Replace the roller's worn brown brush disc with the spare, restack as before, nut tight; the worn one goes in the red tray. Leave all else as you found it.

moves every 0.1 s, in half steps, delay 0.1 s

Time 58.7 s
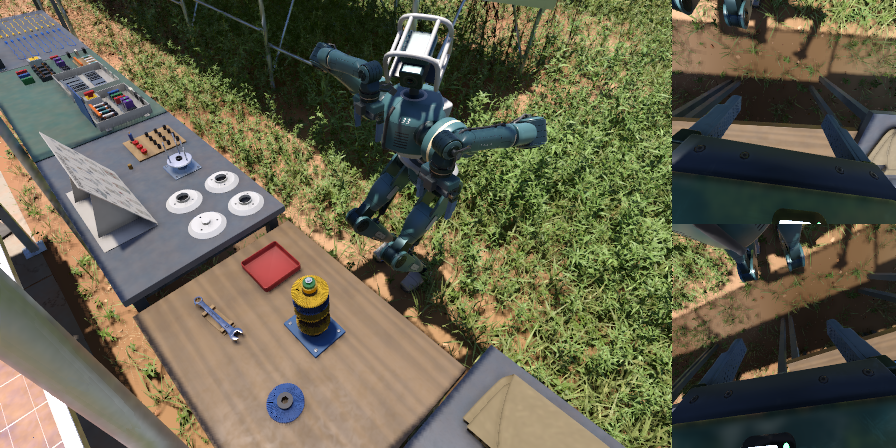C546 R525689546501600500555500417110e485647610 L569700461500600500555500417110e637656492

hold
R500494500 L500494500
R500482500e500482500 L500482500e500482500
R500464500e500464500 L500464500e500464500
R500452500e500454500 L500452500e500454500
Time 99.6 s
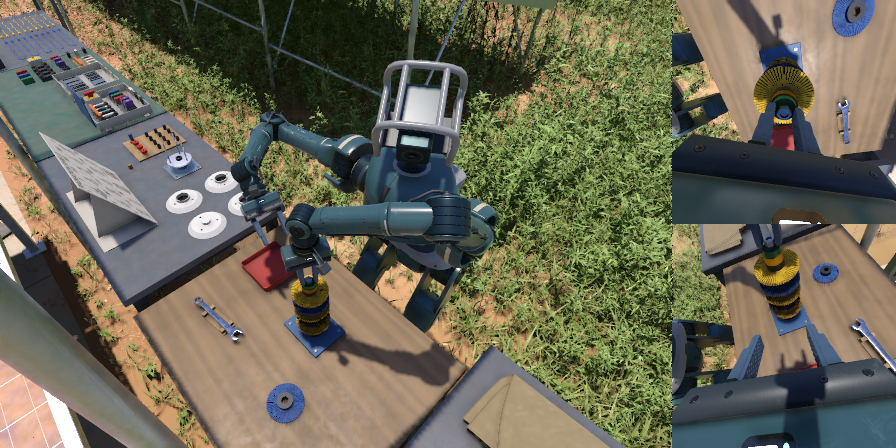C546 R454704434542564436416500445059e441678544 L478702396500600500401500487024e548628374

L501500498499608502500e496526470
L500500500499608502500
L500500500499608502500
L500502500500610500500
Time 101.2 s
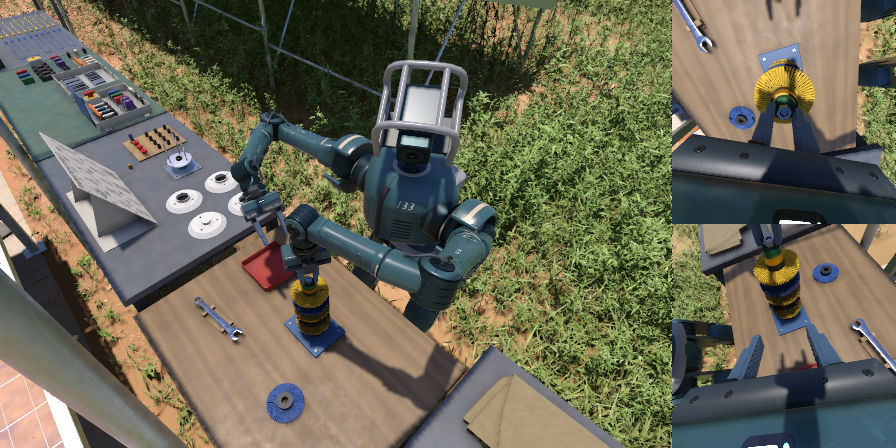C546 R454704434542564436416500445059e441678544 L478702396500600500599500515024e543651358

L500502500500610500500e495520493
L500502500500608500500
L500500500499600502500
L500500500499564502500
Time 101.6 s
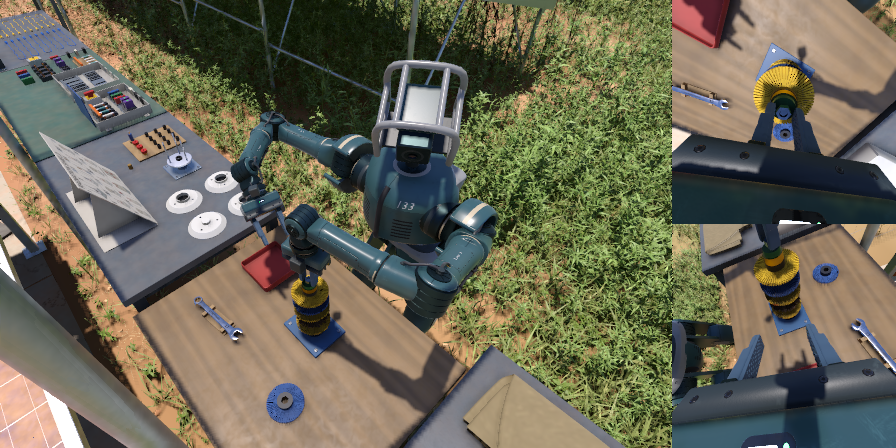C546 R454704434542564436416500445059e441678544 L478703396500600501580500440024e542655357

L500500500500524500500
hold
L500500500500500500486
hold
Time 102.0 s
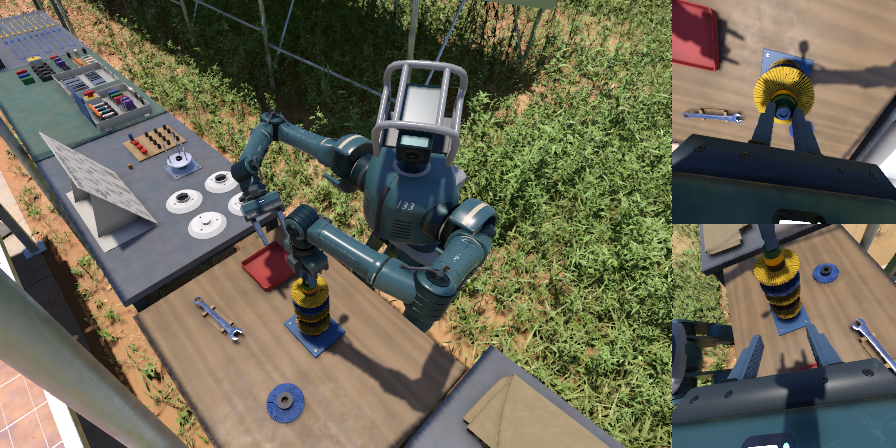C546 R454704434542564436416500445059e441678544 L478703396500600501566500425024e541657356

hold
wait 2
L503500499500500500493
hold
hold
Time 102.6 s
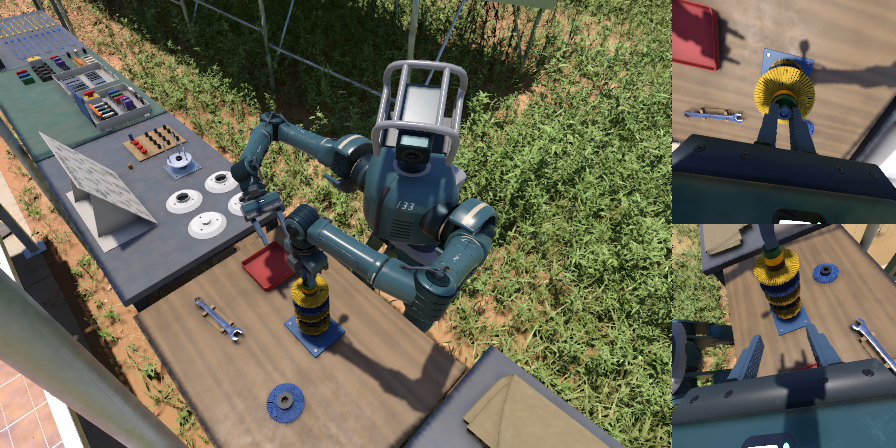C546 R454704434542564436416500445059e441678544 L478703396499600501566501425016e541657356

L503500499501456498500
L503500499501412498500
L503500499501394498500e508474507
L503500499501392498500
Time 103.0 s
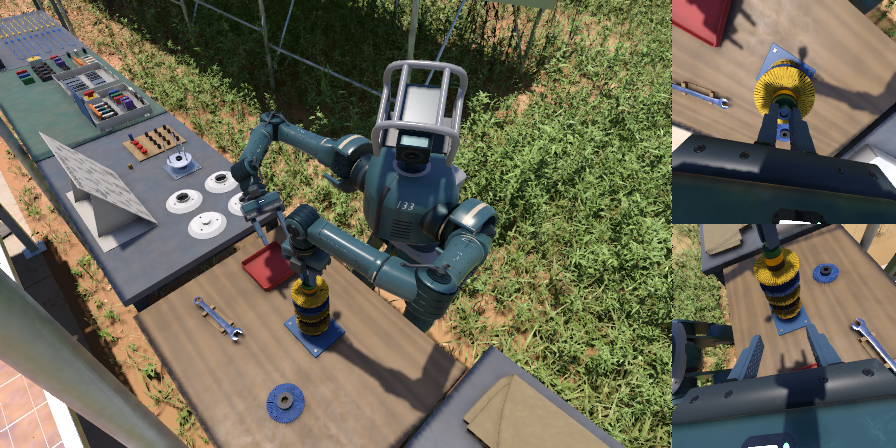C546 R454704434542564436416500445059e441678544 L478703396499600500590501457016e542656356

L503500499502392497500
L503500499502392497500
L500500500501394498500
L500500500501392498500e507472513
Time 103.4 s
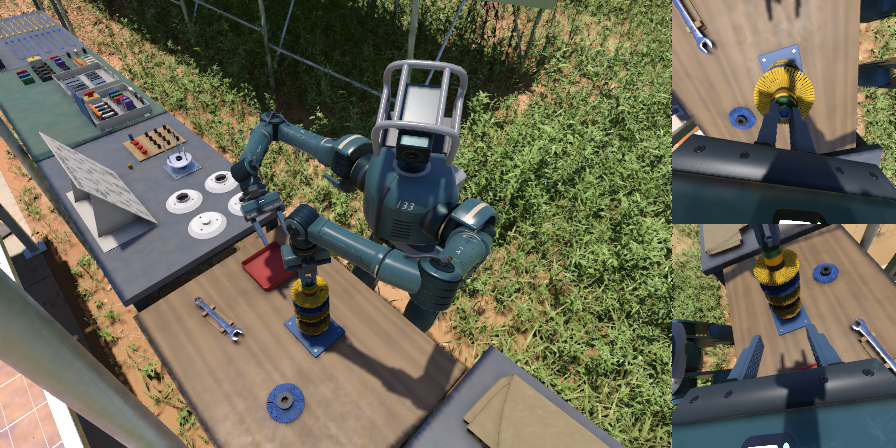C546 R454704434542564436416500445059e441678544 L478702396499600500590500543016e543650358

L500500500501392498500
L500500500501392498500
L500500500501394498500
L500500500501394498500e506472517
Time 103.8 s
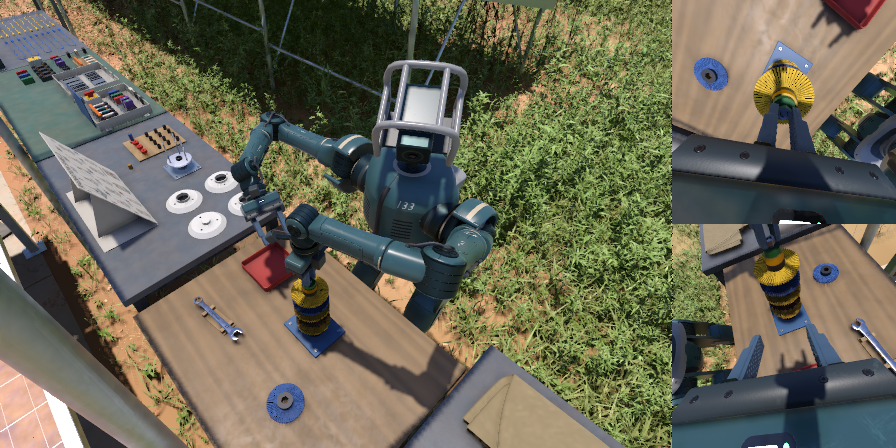C546 R454704434542564436416500445059e441678544 L478702396499600500533500594016e545644361

L500500500501394498500
L500500500501392498500
L500500500503392499500
L500500500503394499500e506470522
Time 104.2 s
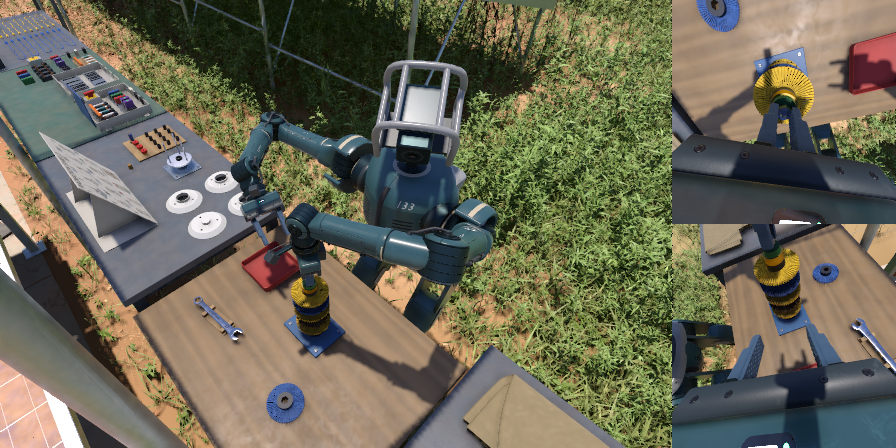C546 R454704434542564436416500445059e441678544 L478702396500600500465500594016e546640364

L498500499501394498500
L499500497501394498500
L499500497501394498500
L501500498501394498500
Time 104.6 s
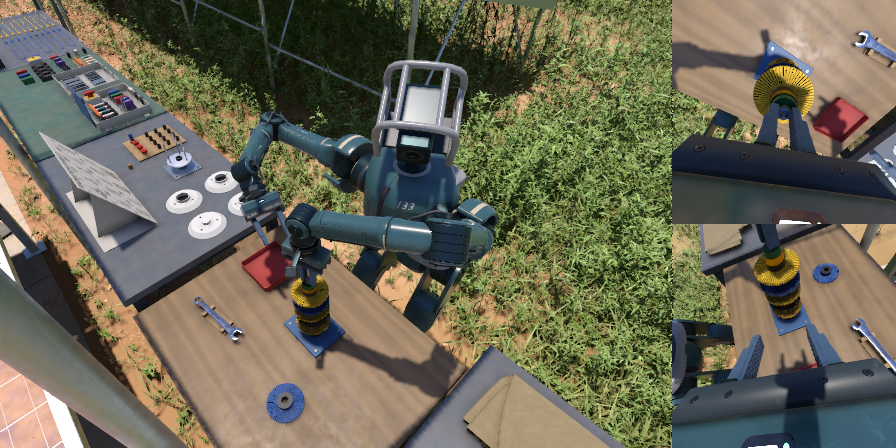C546 R454704434542564436416500445059e441678544 L478702397500600500405500533016e547632370

L501500498501394498500
L501500498501394498500e505468537
L501500498501394498500
L501500498501402498500
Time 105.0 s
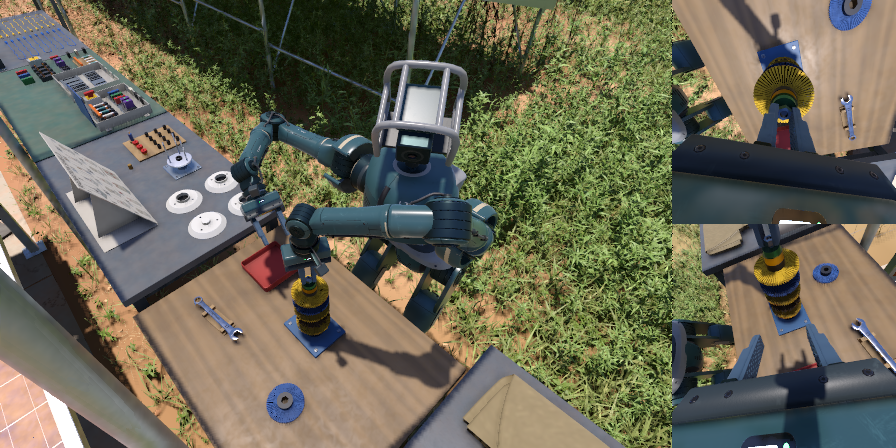C546 R454704434542564436416500445059e441678544 L478702396500600500406500465016e548628375

L500496500501438498500
L501492498500476500500
L501494498500496500500
hold
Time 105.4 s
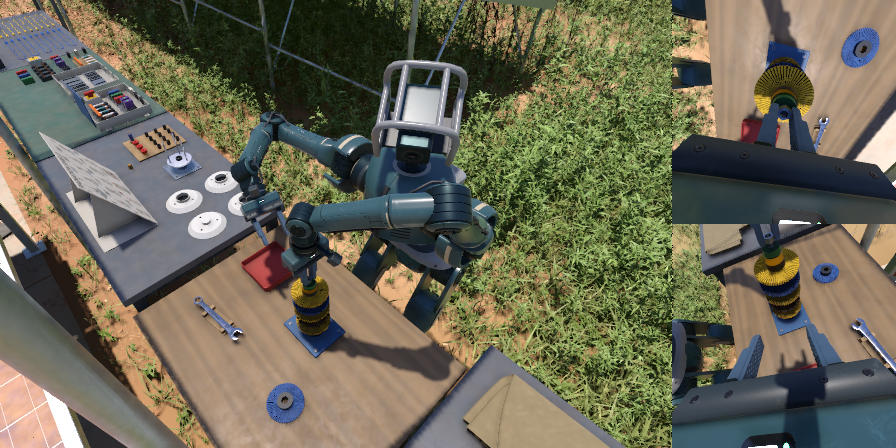C546 R454704434542564436416500445059e441678544 L478701396499600501426500433016e549624380

L500500500
hold
L500498500
L500488500
L504478497500502500500
L512478491500510500500
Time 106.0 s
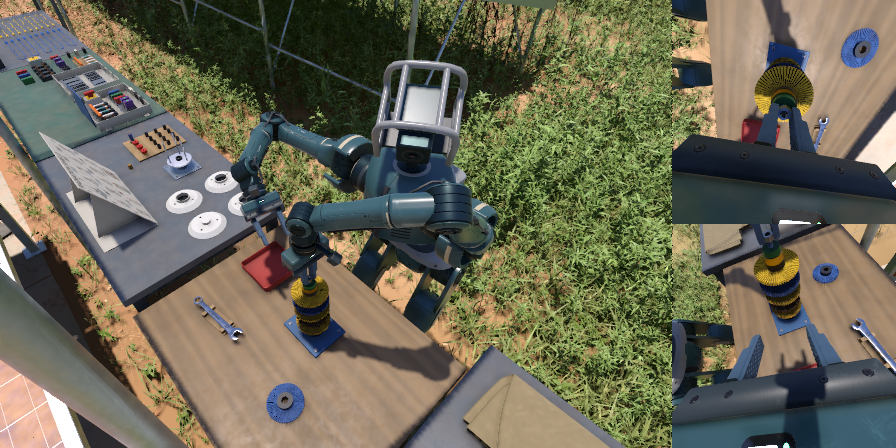C546 R454704434542564436416500445059e441678544 L478700396500600500426500433016e550623380

L524484481500520500500
L537500470500528500500
L546514464500534500500
L549522461500536500500
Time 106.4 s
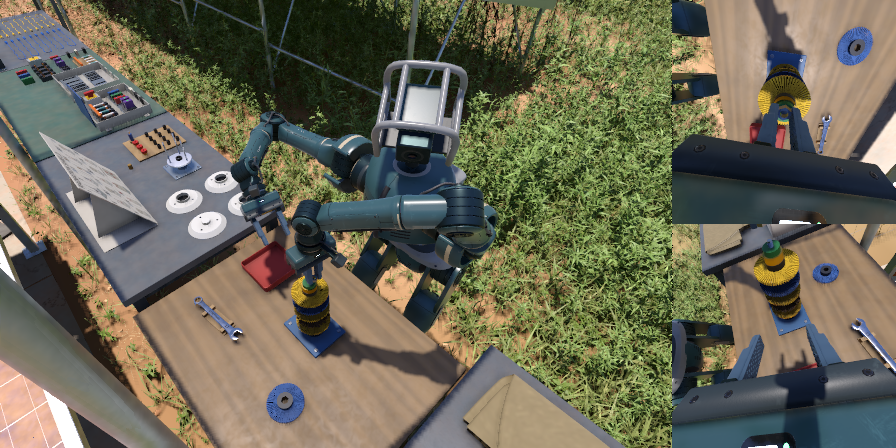C546 R454704434542564436416500445059e441678544 L483697393500600501417500444016e555623376

L549524461500536500500
L548526463498536499500
L547530465497536501500
L544538467499538502500
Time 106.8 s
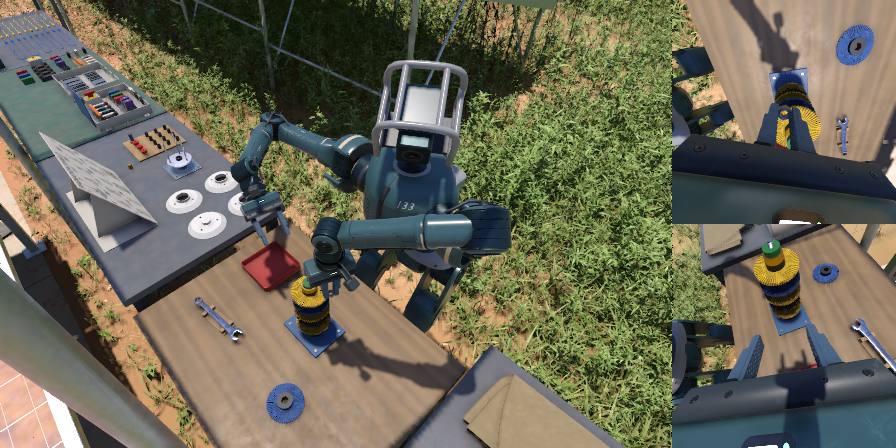C546 R454704434542564436416500445059e441678544 L493702384500600501405500468016e564626367

L541544468500536500500
L537552470500536500500e526540457
L532560475500536500500e521546454
L529574477500536500500e513556452
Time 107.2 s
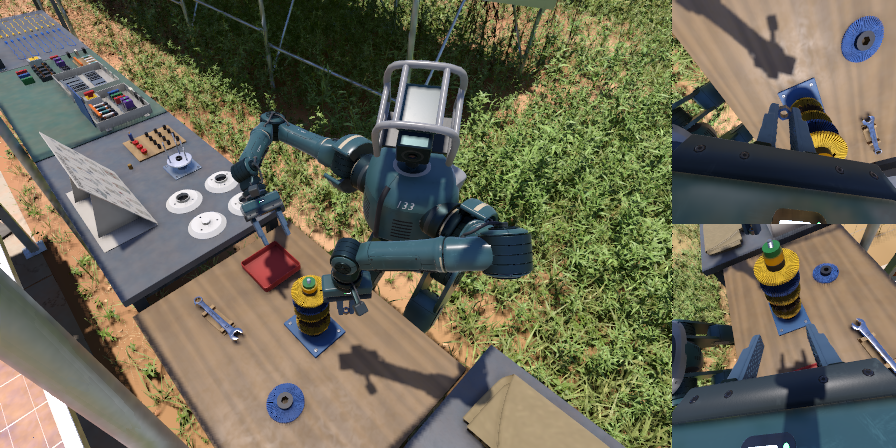C546 R454704434542564436416500445059e441678544 L503713377500600501400500498016e573635356

L525584480498536499500e507562454
L521588482497538501500e504562461
L520588484499538502500e505568462
L521590482500536500500e508578461
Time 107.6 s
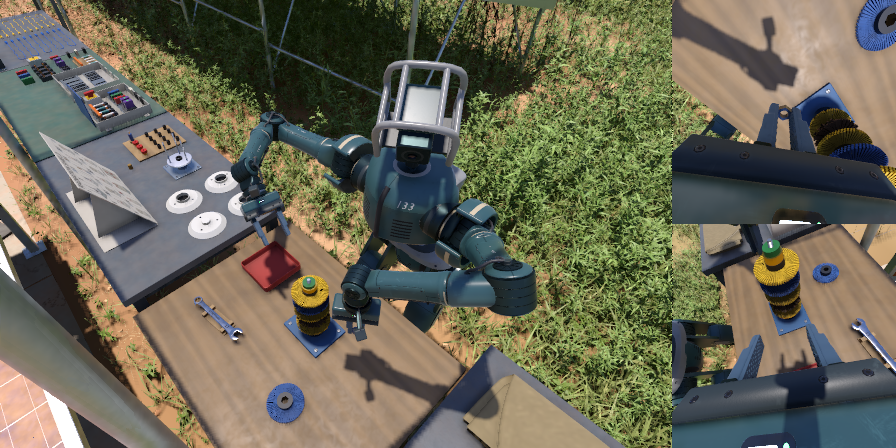C546 R454704434542564436416500445059e441678544 L508729373500600500403500523016e574645349

L521590482500534500500e507576467
L519588486499530502500e505568475
R501500498 L513578489499522502500e501560482
R506496490 L507558495500512500500e497544489
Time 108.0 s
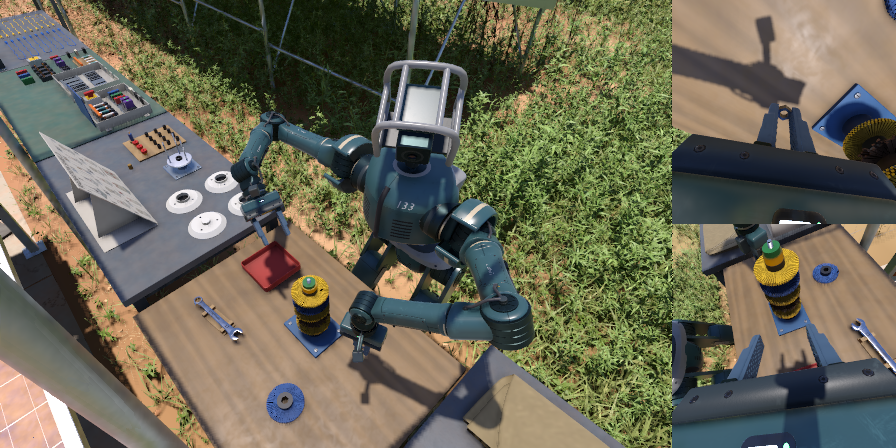C546 R454704434542564436416500445059e441678543 L513751370500600501413500548016e575664341

R514490476 L502536497500512500500e497530494
R526478453 L500516500499548502500e497512498
R540470433500502500500 L500504500499588502500e497500501
R549470417e468452422 L500500500499608502500
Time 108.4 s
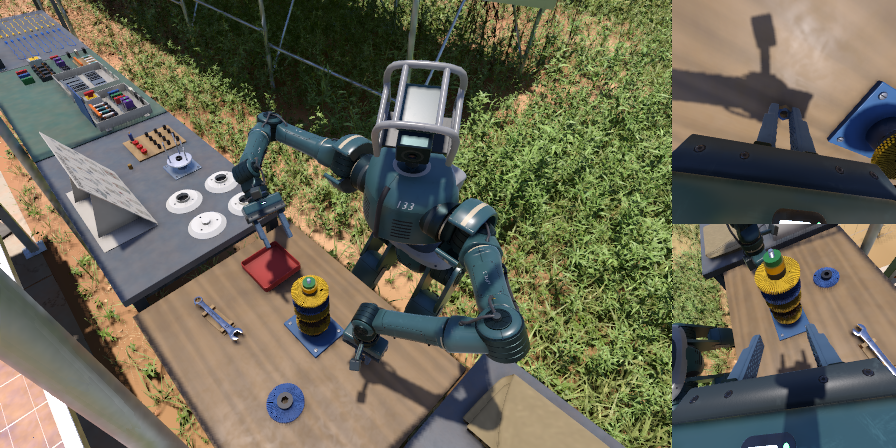C546 R457701429542564436416500445059e438675539 L514758369500600501423500563016e575668340

R552472410e472444411 L500500500499612502500
R552484415 L500500500499612502500
R548496422 L500500500499614502500
R535502442 L500500500499612502500e500500500
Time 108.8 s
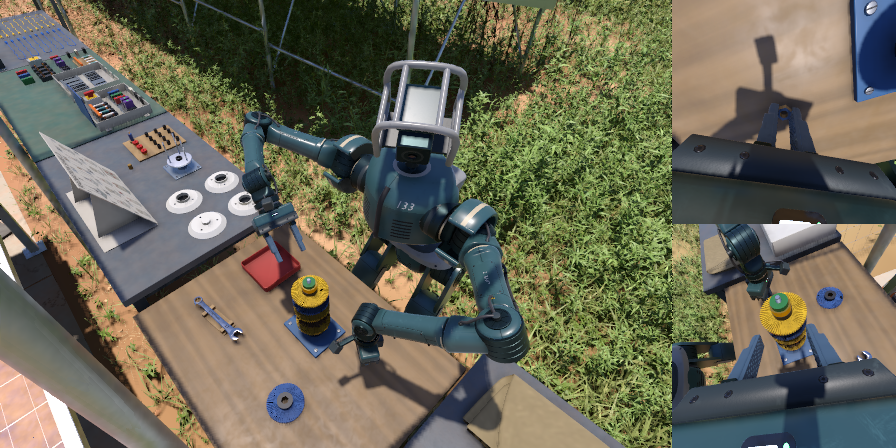C546 R470696409542565436416500446059e432663516 L514758369500600501504499600016e575668340

R522504464 L500498500499604502500
R509504484 L500498500499568502500
L500500500500526500500
R500500500
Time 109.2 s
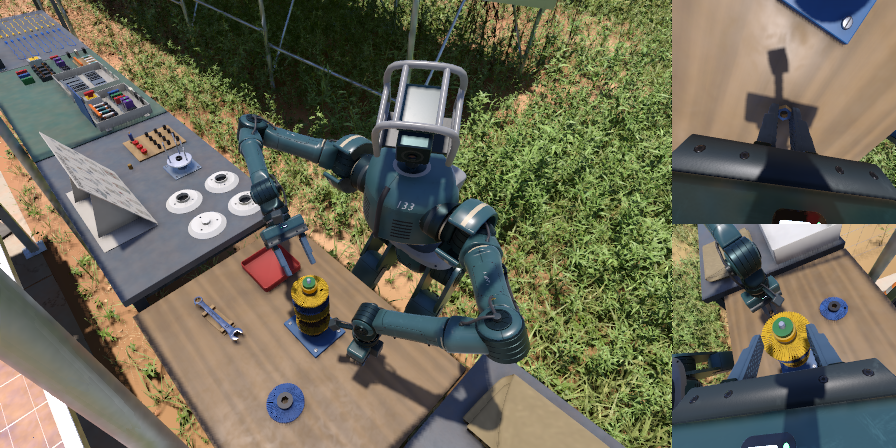C546 R474697402542564436416500446059e431661510 L514757369500600501559500581016e575668340

hold
hold
hold
R504506493 L500508500
R510512487499500502500 L500516500
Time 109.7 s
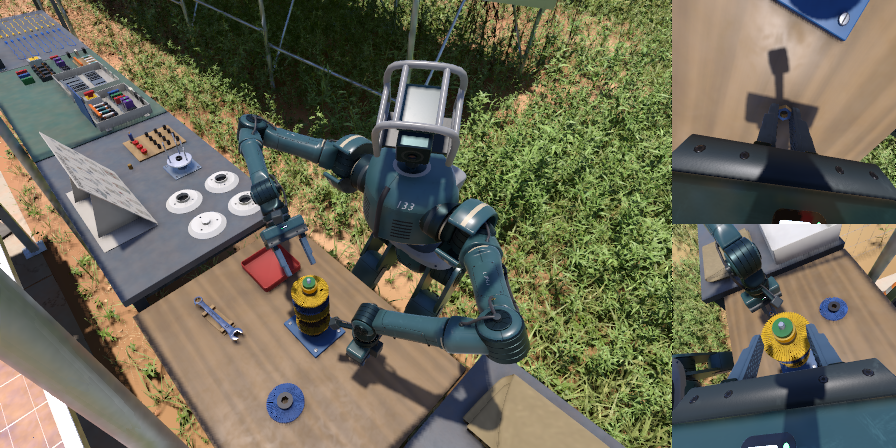C546 R474697402542564436416500446059e431661510 L514758369500600501560499580016e575668340

R517522477 L499524497498500499500
R523526471 L499528497
R519524474 L501524498
R512516482 L500518500
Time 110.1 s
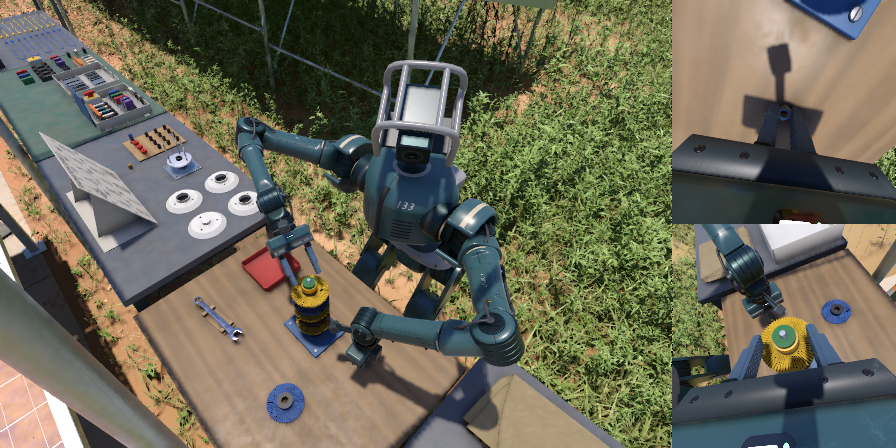C546 R478701397542564436416500446059e431660504 L514763369500600500560500580016e573671340

R507508492 L500510500499500502500
hold
L500504500
R500500500500500500460 L500504500500500500514
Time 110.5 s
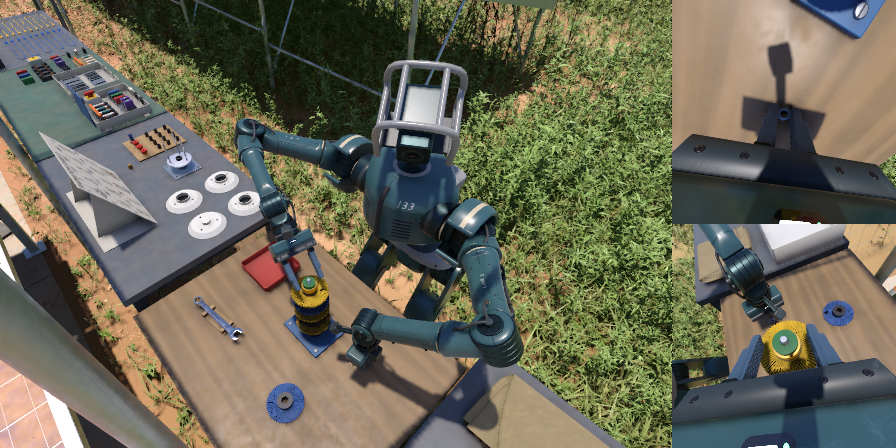C546 R479703395541564435416500446059e431660501 L514764369500600499560501580016e573672340

R500500500500500500460
R498500499500500500460
R498500499500500500460
R500498500500500500464
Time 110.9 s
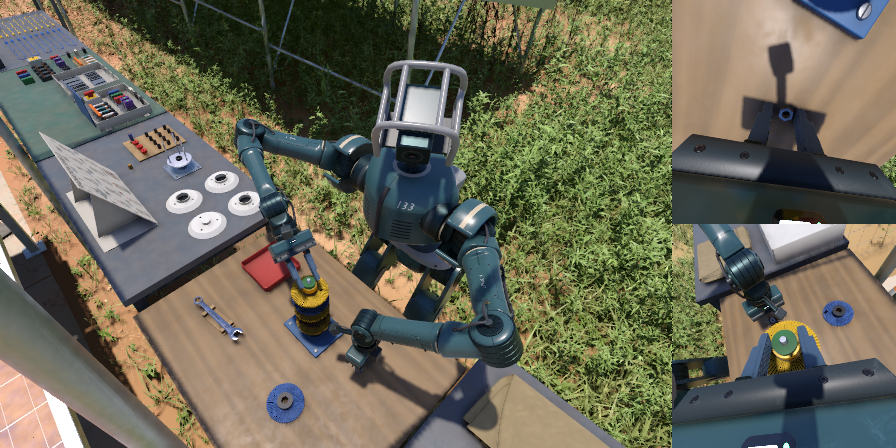C546 R479703395541564436416500446033e431660501 L513764368500600499560501580030e572672340

hold
hold
R500500500
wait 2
R500490500
R500476500
R496458503
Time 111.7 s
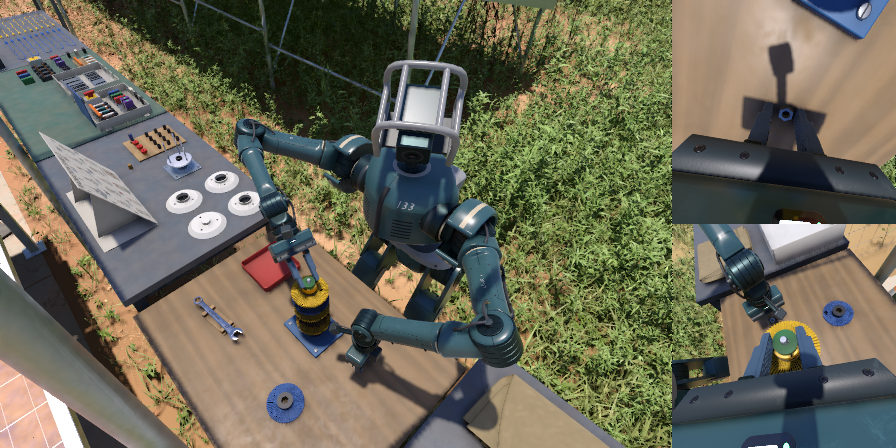C546 R479701395541564435416500446032e431659501 L513764368500600499560501580030e572672340

R490448506e507484513 L503502504
R470460513500500500500e502496524 L503492504
R452480524e498514536 L503478504503500499528
R432504535500498500500e494534547 L495452504503500504500
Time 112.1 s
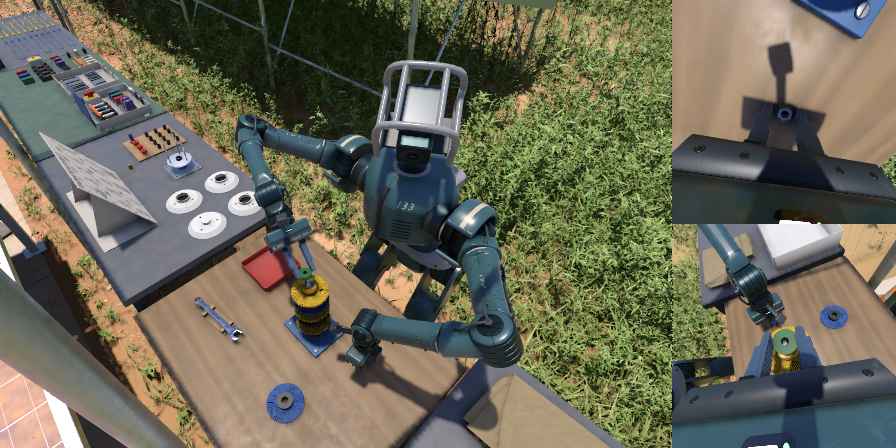C546 R475693397541564436416499446030e432659507 L514763369500600500560500580032e573671340

R420524540500496500500e494544552 L491434509507500508500
R423548540500494500500 L482424513514500517500
R431566537500492500500 L476424519519500524500
R435574535502490501500 L471426523521500528500
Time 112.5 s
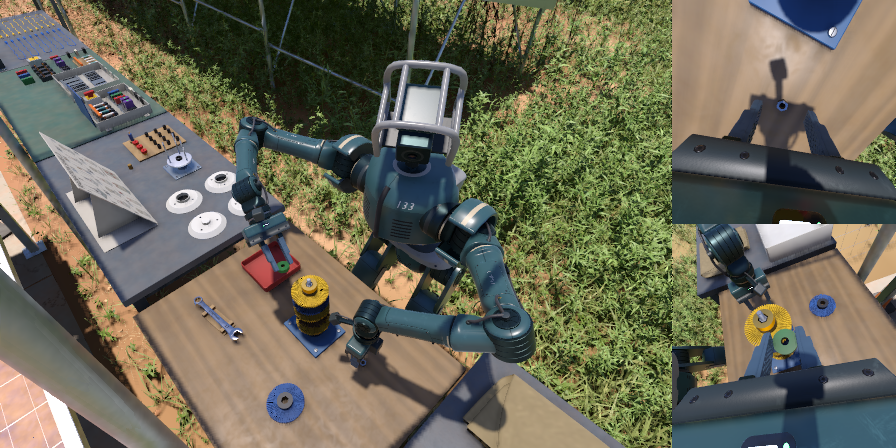C546 R461698404543564436417499443030e431667514 L512751370493600505560500580058e579667340

R436574533502490501500 L470428525521500528500
R436576533500490500500 L471428523523500529500
R438576534500490500500 L471428523523500529500
R438574534500490500500 L471430523521500528500
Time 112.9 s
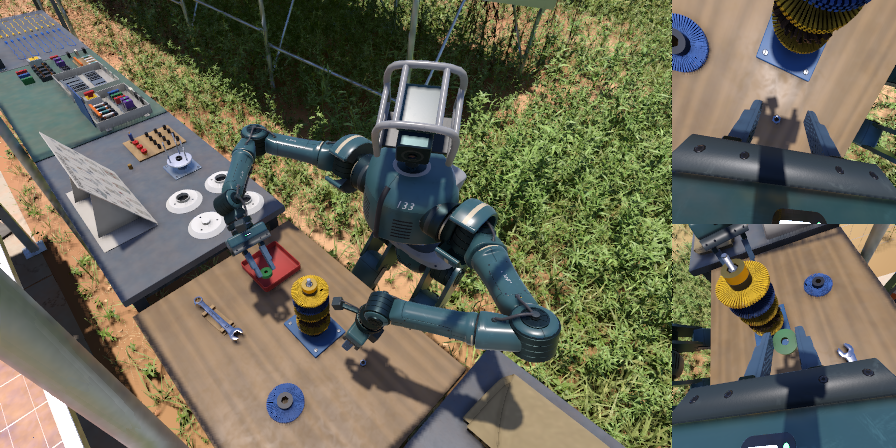C546 R445716412548564440422500437030e430678520 L505733376470593522560500580058e592668340

R438574534502490501500e498526499 L471428523521500528500
R436576533502490501500e499524493 L472426521523500529500
R438574534500488500500e496524486 L471428523521500528500
R438576534500488500500 L466432529522500526500
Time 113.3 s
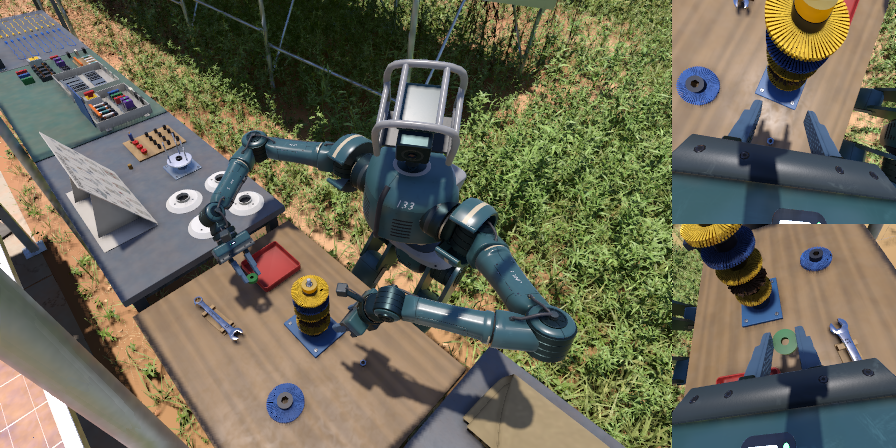C546 R433730418552564444427500432030e430683519 L499720380454582534560500580058e597669341

R439574532499490502500 L455436535520500525500
R449572526499492502500 L448456540516500520500e468494496
R459568521502494501500 L446476543511500513500e452486496
R477552512 L458494534506502506500e454490497
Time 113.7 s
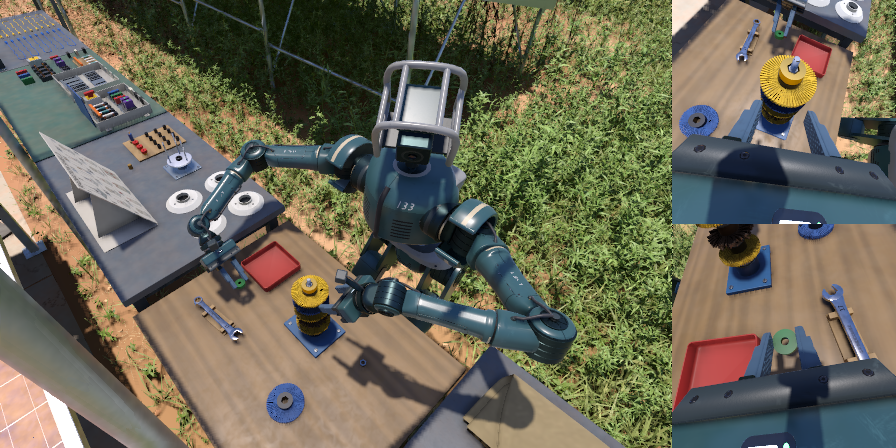C546 R419748426556564448433499426030e429691513 L488706388440566545560499580058e592668340

R491534504 L472502521e469492499
R499516502 L488502509
R500506500
hold
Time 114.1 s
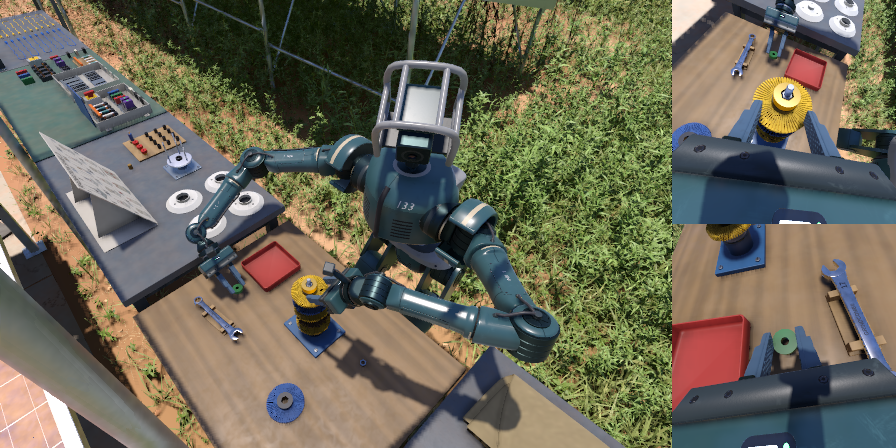C546 R417754427557565449433500426030e429693512 L483706392439564547560499580058e587667340

hold
R501508498 L494504506
R503518499 L487510511
R502528501 L476518519499498502500
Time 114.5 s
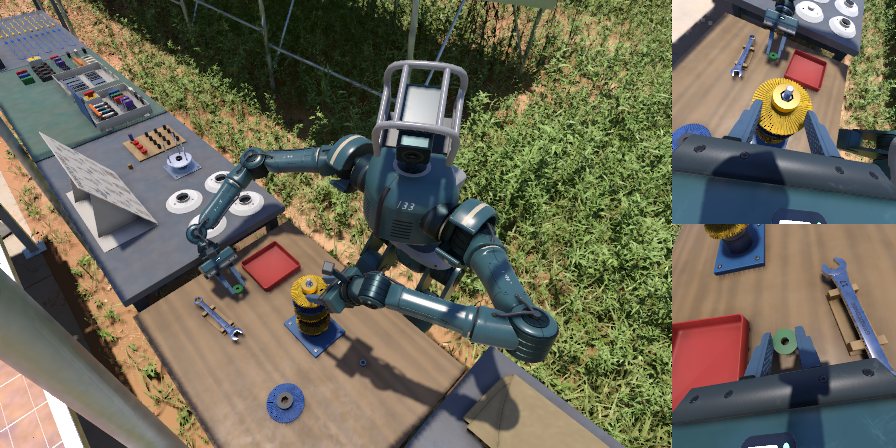C546 R417755427557565449433500426030e429693511 L482707393439564547560499580058e587667340

R500530500 L470520525
R500526500 L474518522
R500518500 L483512514
R500510500 L492506507
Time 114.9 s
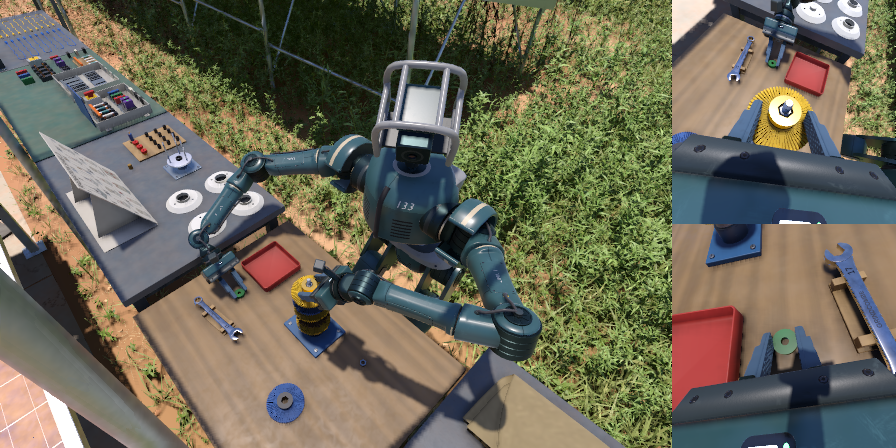C546 R417761427557564449433500426030e429696510 L477711398438564546560500580058e579666340

R500510500500500500500
hold
R500508500500500500527 L498500499500500500460
L498500499500500500460
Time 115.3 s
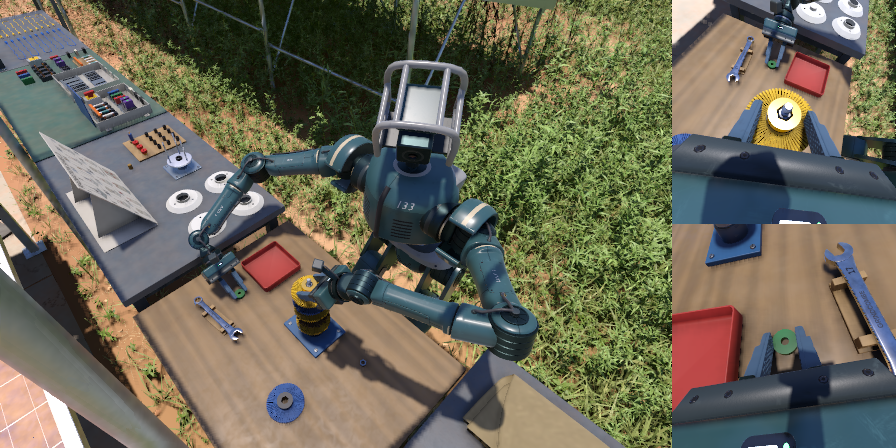C546 R418761426557564448433500426030e429696510 L476711398438564546560500580058e578666340

L498500499500500500460
R503502502 L500500500500500500460
L502500501500500500490
L502500501500500500490
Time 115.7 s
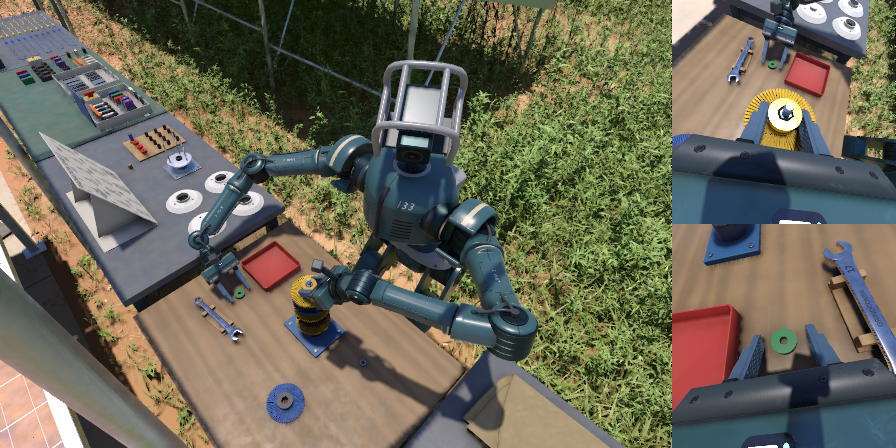C546 R417761426557564448433500426057e429697509 L476711398438564546560500580041e577666340

L500500500500500500490
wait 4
L501486498
L501470498
L500448500
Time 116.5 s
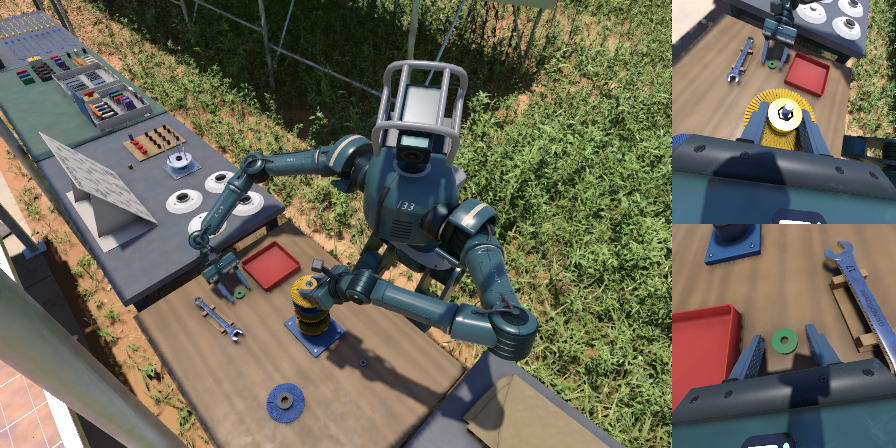C546 R417762426557564448433500426057e429697510 L476709398438564546560500580041e578665341

R500500500 L503430499
R499490502 L505428496
R498476503 L507434488
R497452505 L518458469
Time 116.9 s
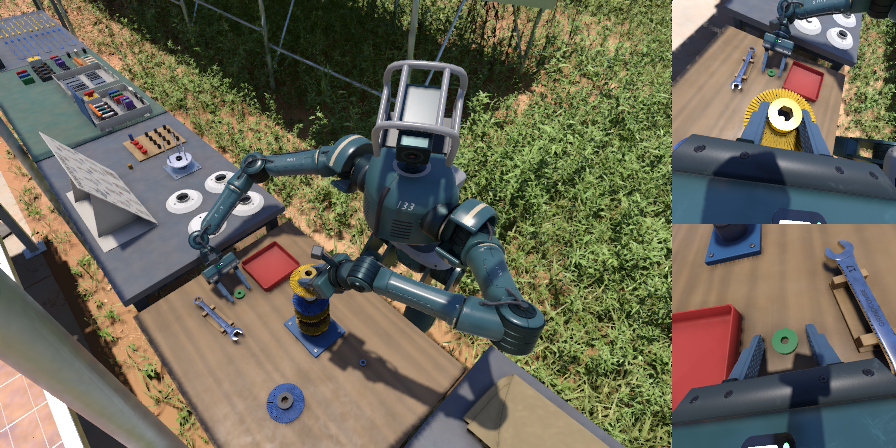C546 R417760427557564449433500426058e429696510 L477696397438564546559500580041e580661342

R502436505 L532482447e549514495
R520432497500504500500 L541512427e561532493
R546436487500508500500 L544536421e565540495
R566440480500510500500 L539560426
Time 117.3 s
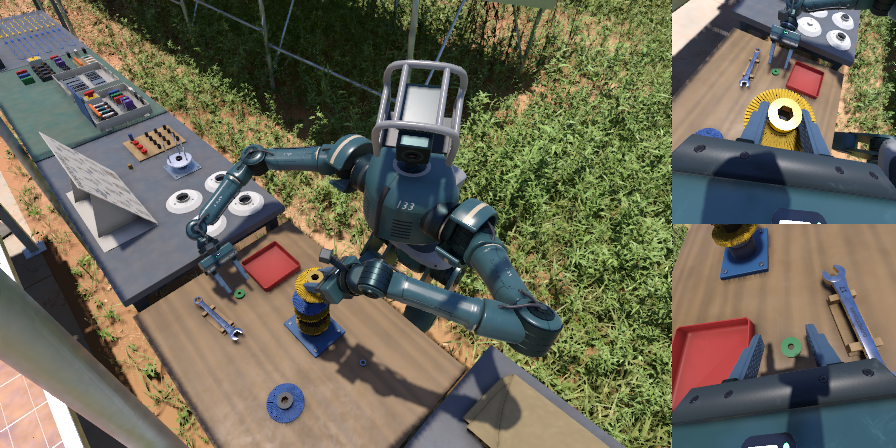C546 R419749427556564448432500426058e429691515 L483693387438564546559500580041e589665341

R577440477500510500500 L536576435
R580442476500512500500e508470532 L531584440
R580440476498512499500e509470525 L531584440
R583440475499512497500 L532584438
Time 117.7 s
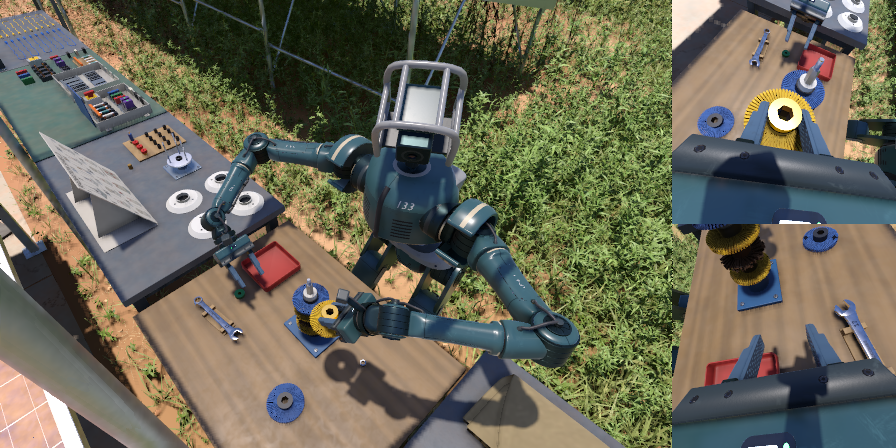C546 R434736423551565444426499432058e431685523 L491708373439564546560500580041e600675340

R581442474501512498500 L533584441
R581440474500510500500 L533584441497500501500
R581440474500510500500 L531584440
R582446468500510500500 L531584440
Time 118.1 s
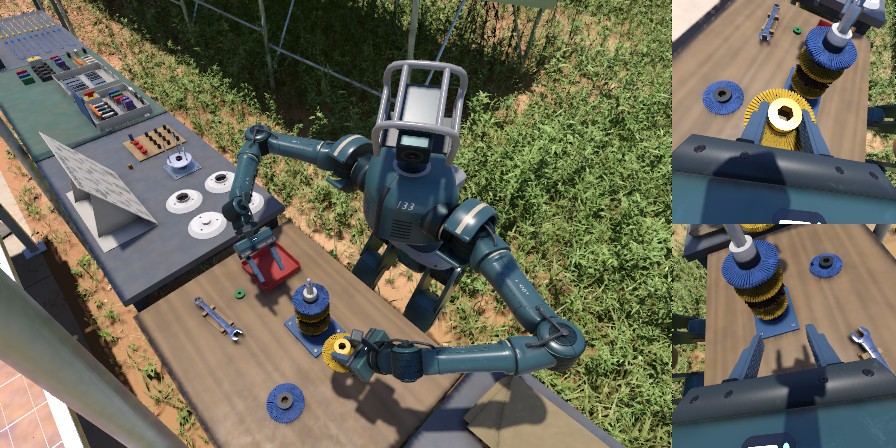C546 R452723417547565439421500439058e432679526 L498727360439564546560500580041e607683342

R580454460501510498500e492458466 L530584441
R571472450499508497500 L527582448500498500500
R560488446 L522574460e496518500
R540500456500502500500 L513556477e494510499
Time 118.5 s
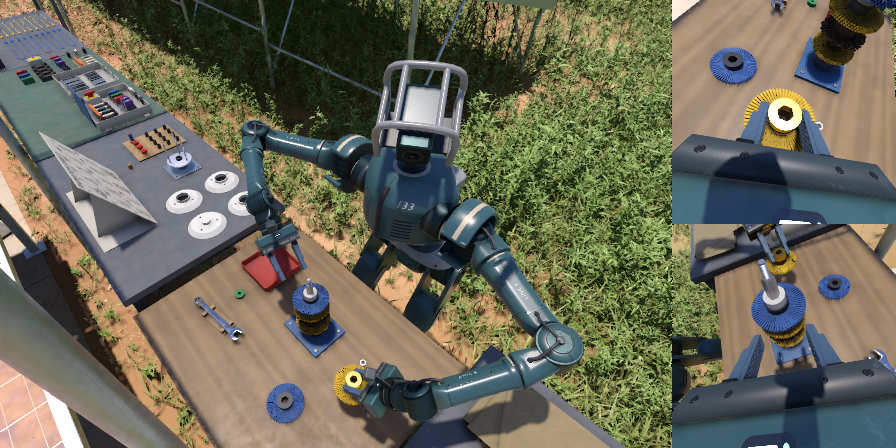C546 R470713408542564436417500445058e430670514 L506747347438564546560500580041e608690343

R520502472 L505536491
R508502486 L500518500
hold
hold
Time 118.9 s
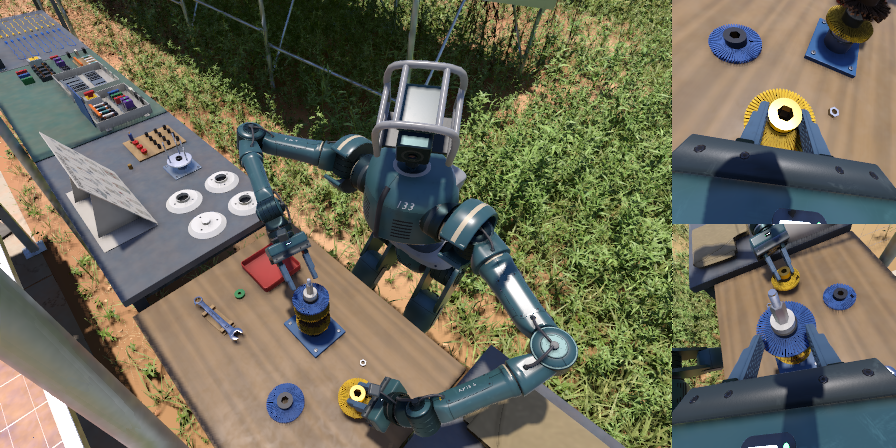C546 R475714402542565436416500445058e429668509 L507754345438564546560500580041e607691342

hold
L500498500
hold
R502502497 L500502500
R505506491 L500510500
R511512481 L499520497
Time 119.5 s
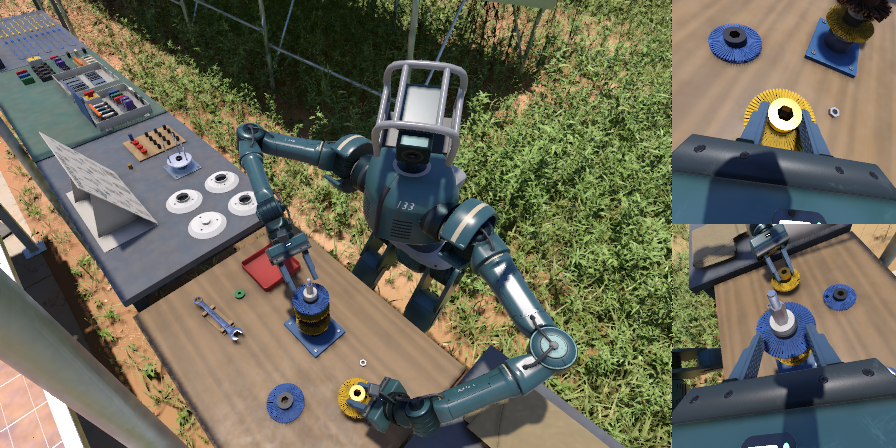C546 R475714402542564436416500445058e429668509 L507754345438564546560500580041e607691342

R518518471 L499526497
R519520470 L500526500
R514516476500502500500 L500520500
R507508488 L500512500
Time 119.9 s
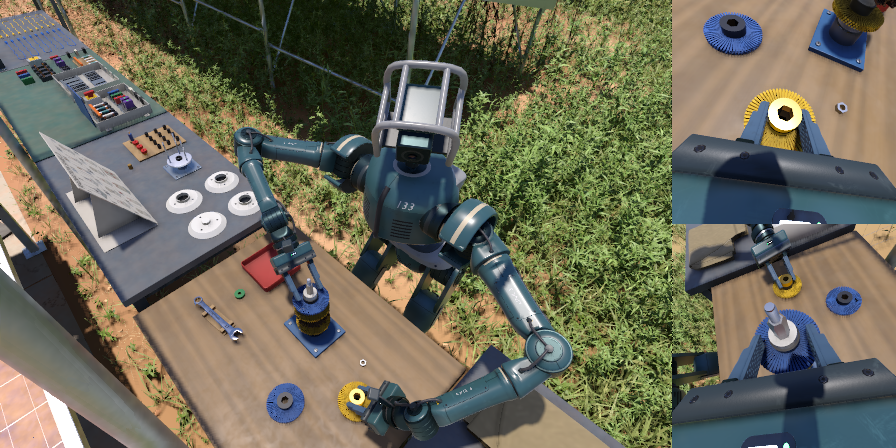C546 R479718396542565436416500445058e429667500 L507760345438564546560500580041e606693342

hold
R500500500
hold
R500500500500500500460 L500504500498500499518
R500500500500500500460
